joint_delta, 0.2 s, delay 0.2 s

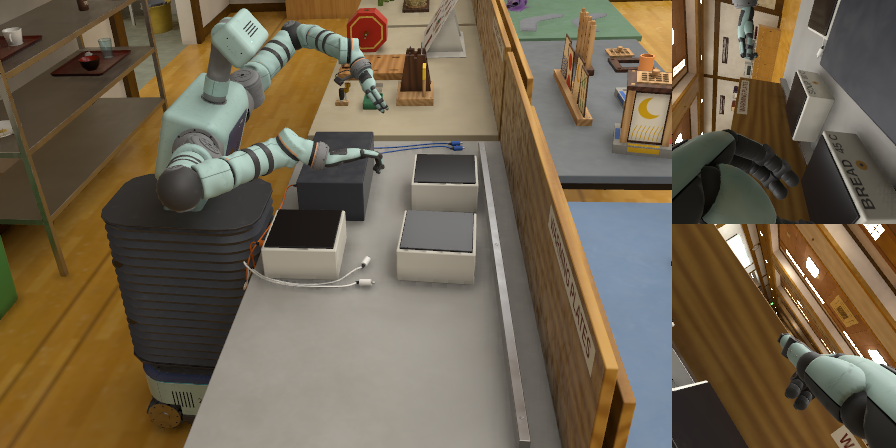R joints 67 104 -38 139 53 -62 89, 551 -268 221, 57 -3 -82, 81 20 55, 0, tips 54 81 67, 19 67 88, 4 71 93. L joints 108 98 -76 124 115 -37 -27, 549 195 221, 57 -6 -82, -17 97 -19, 29, tips 13 -19 105, 20 -60 106, 5 -60 105. Torso joints 112. Base. Camera 698 -1643 934, -14 85 -51, 99 13 -6

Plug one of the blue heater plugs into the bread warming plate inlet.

R500506502506500500505500t500500500i500500500m500499500 L501506501506499501502499t500500500i500500500m500499500 B558497500
